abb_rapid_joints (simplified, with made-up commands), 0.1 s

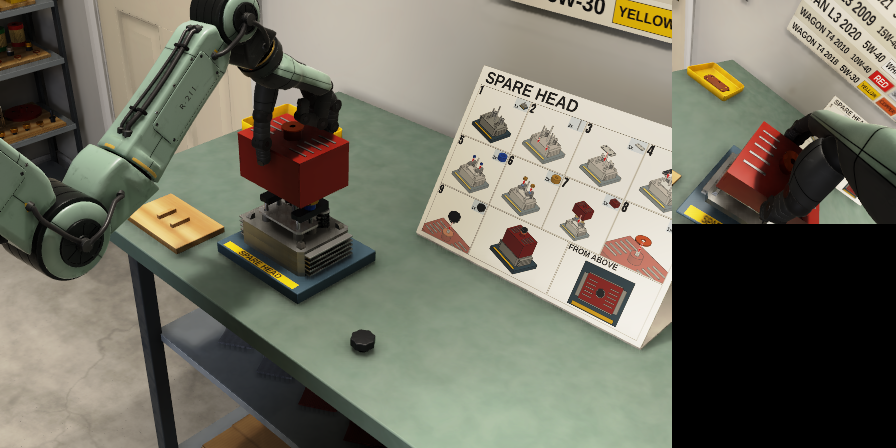R joints 2 28 100 -4 -91 6, 721 -18 212, 0 0 -100, 99 -17 0, 94, tips 19 0 149, 31 113 150, 8 113 150, -13 52 67. Torso joints 752. Base. Camera -168 -759 785, 68 51 -53, 59 -80 0
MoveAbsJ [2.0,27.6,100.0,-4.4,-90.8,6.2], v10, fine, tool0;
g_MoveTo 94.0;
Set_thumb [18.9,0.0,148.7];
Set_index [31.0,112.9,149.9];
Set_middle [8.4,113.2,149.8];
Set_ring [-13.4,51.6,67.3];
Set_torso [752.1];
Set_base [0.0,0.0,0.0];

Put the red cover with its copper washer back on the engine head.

MoveAbsJ [2.0,25.4,98.0,-4.6,-86.6,6.6], v200, fine, tool0;
g_MoveTo 79.0;
Set_thumb [20.5,28.1,148.8];
Set_index [29.6,97.9,150.8];
Set_middle [7.5,99.4,148.8];
Set_ring [-13.3,51.7,67.3];
